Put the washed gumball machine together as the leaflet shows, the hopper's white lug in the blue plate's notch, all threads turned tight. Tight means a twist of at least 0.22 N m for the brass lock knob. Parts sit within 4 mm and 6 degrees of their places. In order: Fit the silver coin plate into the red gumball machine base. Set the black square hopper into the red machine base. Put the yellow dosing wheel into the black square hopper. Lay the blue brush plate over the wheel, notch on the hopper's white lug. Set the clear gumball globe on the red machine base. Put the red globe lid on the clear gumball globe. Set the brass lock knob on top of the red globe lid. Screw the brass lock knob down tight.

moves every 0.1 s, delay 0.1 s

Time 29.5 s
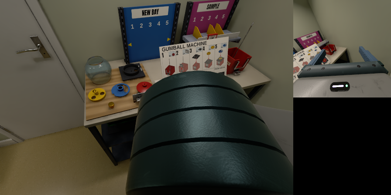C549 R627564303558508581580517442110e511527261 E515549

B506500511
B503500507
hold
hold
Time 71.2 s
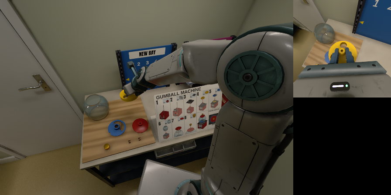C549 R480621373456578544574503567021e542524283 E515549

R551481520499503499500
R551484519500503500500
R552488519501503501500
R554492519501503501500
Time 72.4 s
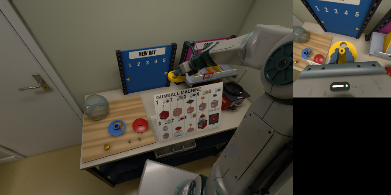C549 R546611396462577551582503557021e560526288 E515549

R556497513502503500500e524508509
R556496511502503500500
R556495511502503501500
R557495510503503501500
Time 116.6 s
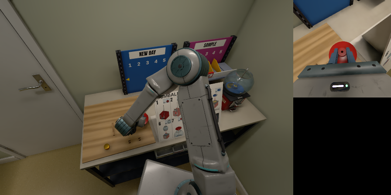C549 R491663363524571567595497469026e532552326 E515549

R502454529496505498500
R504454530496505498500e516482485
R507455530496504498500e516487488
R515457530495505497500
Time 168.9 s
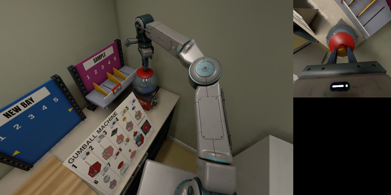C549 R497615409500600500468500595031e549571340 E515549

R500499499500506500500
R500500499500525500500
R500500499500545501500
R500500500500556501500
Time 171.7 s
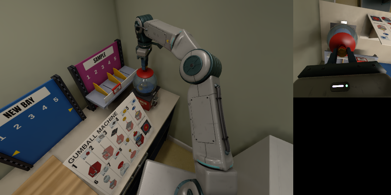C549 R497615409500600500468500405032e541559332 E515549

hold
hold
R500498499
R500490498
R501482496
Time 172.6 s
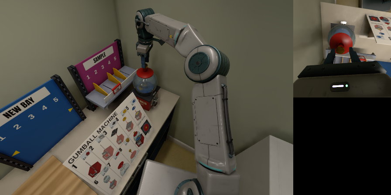C549 R499607405498600506468505406046e548548323 E515549

R509494470515500505500
R508494470514500505500
R508495473513500504500
R507497477511500503500
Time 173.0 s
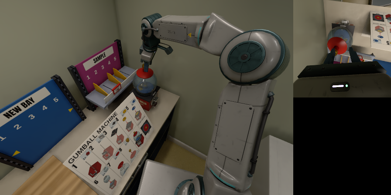C549 R502604393491596527466523409046e556532302 E515549

R505498482509500502500
R504498486506499502500
R502498493503499501500
hold
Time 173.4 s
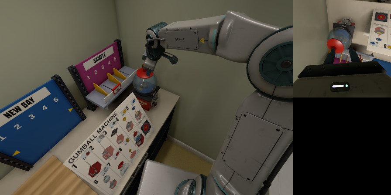C549 R505603386488592538466533412046e556526290 E515549

hold
R500501500
hold
hold
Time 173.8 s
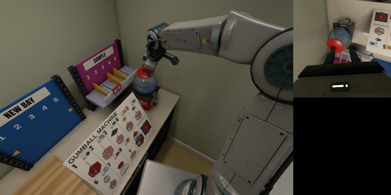C549 R504603386488592538466533412046e556527290 E515549

hold
hold
hold
hold
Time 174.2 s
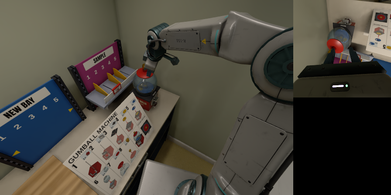C549 R505603386488592538466532412046e556527290 E515549

hold
hold
hold
hold
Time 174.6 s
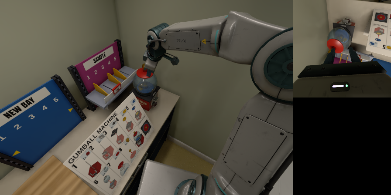C549 R505603386488592538466532412046e556527290 E515549

done
